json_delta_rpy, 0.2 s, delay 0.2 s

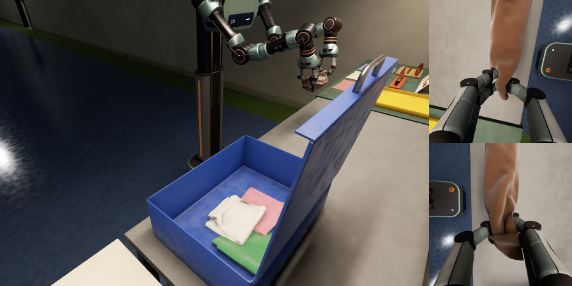R 616 -99 1064, 12 30 -95, 99 8 15, 0, tips 0 -10 146, 12 4 147, -12 6 148. L 617 95 1063, 17 -23 -96, -98 -8 -16, 0, tips 0 8 146, 12 -4 148, -12 -3 147. Base. Camera 1051 -1244 1458, -56 63 -54, 74 67 0

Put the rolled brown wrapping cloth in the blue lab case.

{"right": {"position": {"x": 0.4, "y": 0.4, "z": -0.2}}, "left": {"position": {"x": 0.4, "y": 0.3, "z": -0.2}}, "base": {"forward": 0.4, "left": -4.8, "turn_left": 0.0}}
